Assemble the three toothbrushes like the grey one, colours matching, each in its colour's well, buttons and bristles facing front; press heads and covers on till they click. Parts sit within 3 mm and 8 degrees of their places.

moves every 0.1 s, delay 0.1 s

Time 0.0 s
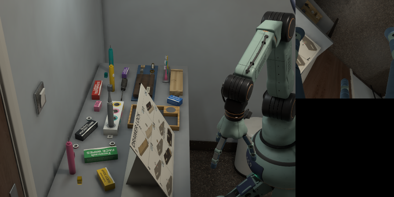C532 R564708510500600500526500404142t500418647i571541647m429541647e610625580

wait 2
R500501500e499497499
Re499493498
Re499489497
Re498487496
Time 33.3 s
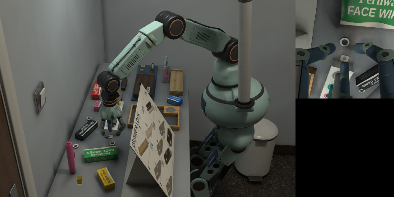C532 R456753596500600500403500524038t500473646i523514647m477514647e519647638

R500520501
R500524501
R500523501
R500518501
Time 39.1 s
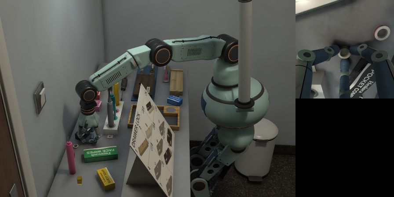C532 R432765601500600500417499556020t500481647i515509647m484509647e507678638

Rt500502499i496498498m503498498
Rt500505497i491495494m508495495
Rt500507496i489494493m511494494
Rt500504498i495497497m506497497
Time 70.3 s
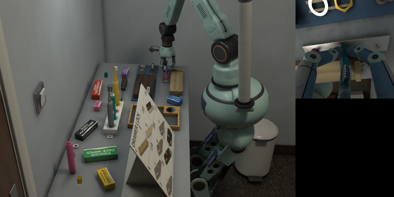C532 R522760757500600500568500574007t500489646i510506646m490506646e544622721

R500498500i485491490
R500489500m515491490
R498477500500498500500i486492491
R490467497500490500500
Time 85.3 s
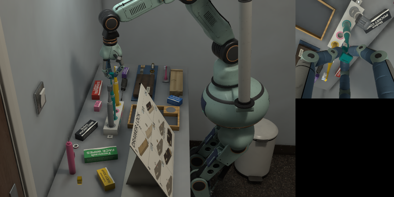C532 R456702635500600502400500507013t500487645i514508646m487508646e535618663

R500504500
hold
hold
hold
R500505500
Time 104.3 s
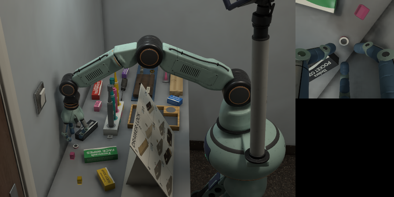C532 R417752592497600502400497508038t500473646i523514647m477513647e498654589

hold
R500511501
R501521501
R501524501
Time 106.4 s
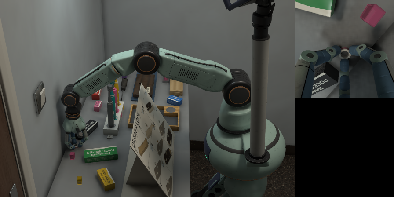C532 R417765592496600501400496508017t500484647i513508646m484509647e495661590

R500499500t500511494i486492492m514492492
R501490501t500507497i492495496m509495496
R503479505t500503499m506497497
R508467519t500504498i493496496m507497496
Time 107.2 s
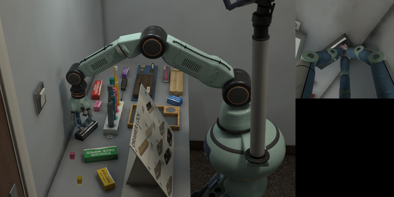C532 R424744611497600500400497508009t500487645i509506645m488507645e503645599

R508466557
R507466557500500498500
R507466555
R514465551
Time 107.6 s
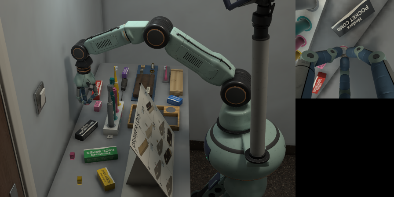C532 R428727639499600500400499508009t500487645i510506645m488507645e507642611

R525465544500500499500
R539466531
R549469518
R549479505
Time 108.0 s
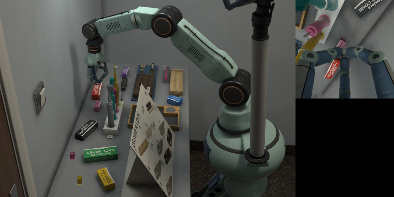C532 R443714651499600500400499508009t500487645i510506645m488507645e519629615

R541491498
R526503498500500498500
R512511499
R503509499
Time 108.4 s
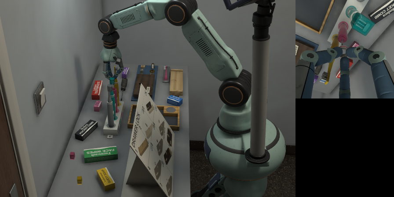C532 R456714651500600500400500507009t500487645i510506645m488507645e527621613

R501503499
hold
R500500500
hold
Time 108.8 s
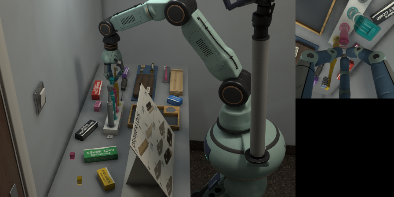C532 R456715650500600500400500507009t500487645i510506645m488507645e527621613

R499501500
R500502499
R500503499
R500504499
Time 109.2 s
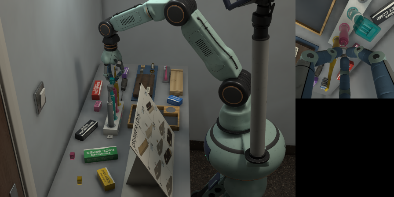C532 R456716650500600500400500507009t500487645i510506645m488507645e527622613

R500507499
R500510500
R500512500
R500513500
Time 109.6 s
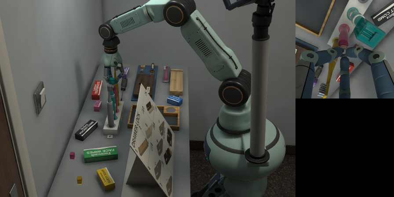C532 R456720650500600500400500507009t500487645i510506645m488507645e526623613

R500511500
R500509500
R500507500
R500506500
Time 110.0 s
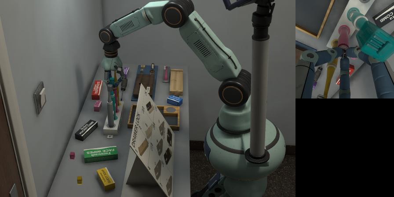C532 R456724650500600500400500507009t500487645i510506645m488507645e524624614

hold
hold
hold
hold
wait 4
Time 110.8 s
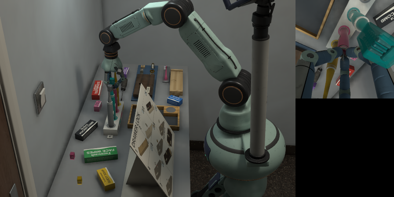C532 R456725650500600500400500507009t500487645i510506645m488507645e524624614

Rt500505497i492496495m507496495
Rt500498500i501500499m500500499
Rt500489501i510506501m491505501
Rt500487502i514508503m488507503
hold
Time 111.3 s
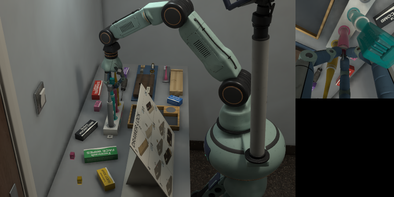C532 R456725650500600500400500507020t500480646i514508645m485509645e524624614

Rm494503501
hold
Ri501501500
R500494500
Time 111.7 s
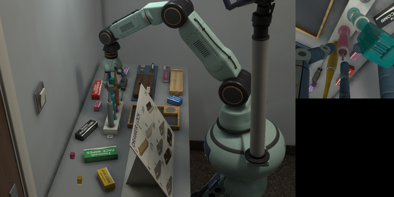C532 R456725650500600500400500507038t500473647i523513647m477513646e524624614

R500484500
R500470500
R500456500
R506452503500501500500
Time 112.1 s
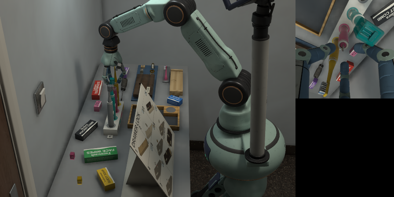C532 R456712650500600500400500507038t500473647i523514647m476513646e528621612

R516457508500502500500
R527470517500505500500
R538485526500509500500
R542500535500512500500
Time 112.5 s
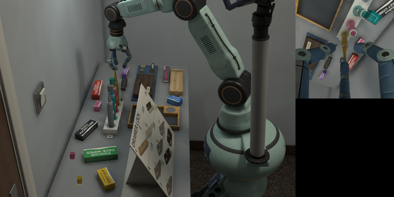C532 R470699659499600500402499518038t500473647i523514647m476513646e538614612

R539511543500514499500
R534518549500516499500
R531522551500517499500
R530523550500517500500
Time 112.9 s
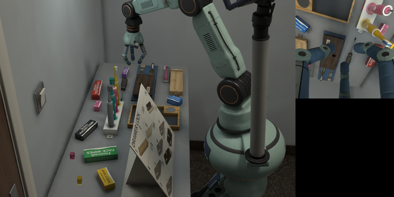C532 R485707680500600499409500541038t500473647i523514647m476513646e541615620

R530523550501518500500
R530523550501519500500
R529524549501518500500
R530525550501518499500
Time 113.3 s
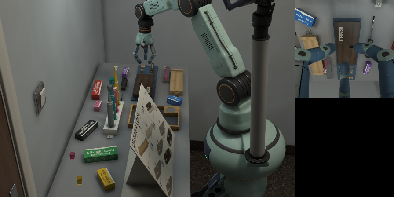C532 R496716700499600499422500562038t500473647i523514647m476513646e542621634

R529524550501518499500
R529524550501517500500
R530524550501516500500
R529524549501516500500
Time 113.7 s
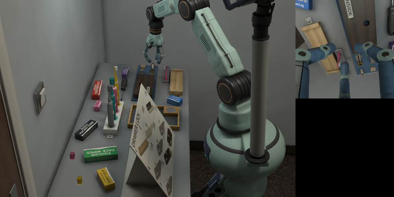C532 R511727724500600500443500582038t500473647i523514647m476513646e544633649

R527523546500514500500
R523520540500511500500
R517515530501508500500
R511509518
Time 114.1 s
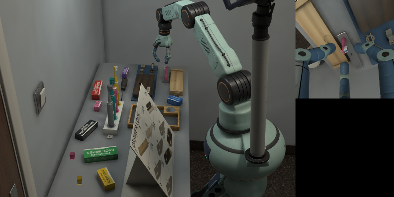C532 R519735739500600499456501590038t500473647i523514647m476513646e548646662

R504504507501501500500
hold
hold
hold
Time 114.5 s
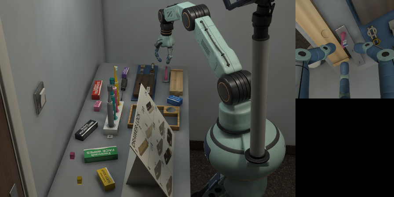C532 R520736741500600500456500590038t500473647i523514647m476513646e548648663

R503512499500498500500t500503499i497498499m503499499
R506524499500497500500t500507498i492495497m507496498
R504533500500498500500t500502499i497498499m502499499
R501537500t500505499i494496498m506497498
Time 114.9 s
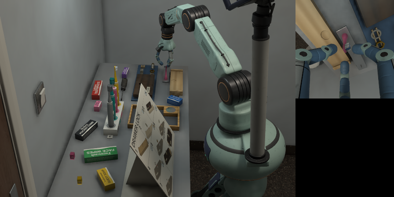C532 R522745741500600500454500589028t500478646i518511645m481511645e548651665

R500535500t500498501i503502501m498501501
R500528500
R500520500m497502502
R500514500
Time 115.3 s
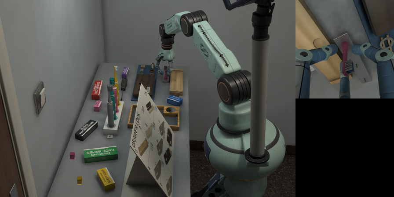C532 R522758741500600500454500589032t500476646i521512646m479512646e547657668

R500507500
hold
hold
R500500500t500505500i497498500m505497500
hold
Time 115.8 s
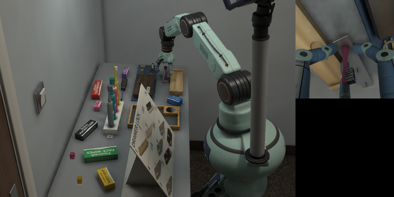C532 R522759741500600500454500589031t500477646i521512646m480512647e547658668

Rt500505500i497498500m505497500
Rt500505500i497498500m505497499
Rt500505500i497498500m505497499
Rt500505500i497498500m504497500
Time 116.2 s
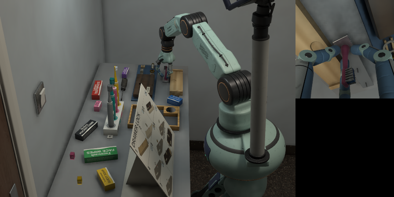C532 R522759741500600500454500589017t500485646i516509646m487508646e547658668

Rt500505500i496498500m504498500
Rt500505500m504498500
Rt500505500i496498500m504498500
Rt500500499i496498500m500499500
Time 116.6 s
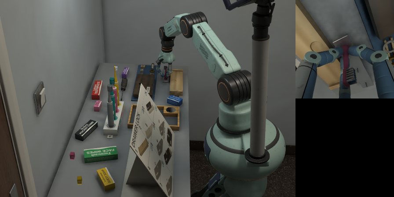C532 R522759741500600500454500589010t500489647i513508646m489506647e547658668

Rt500499499i498499500
Rt500506497i495497497m507496496
Rt500511495i491495494m513493493
Rt500510496i492495495m511494494
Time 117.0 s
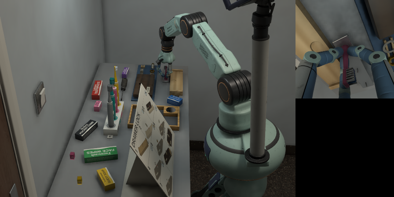C532 R522759741500600500454500589007t500490646i512507646m490506646e547658668

R500498500t500509496i490494494m512493493
R500489500500499500500
R499480499500498500500
R495475491500493500500
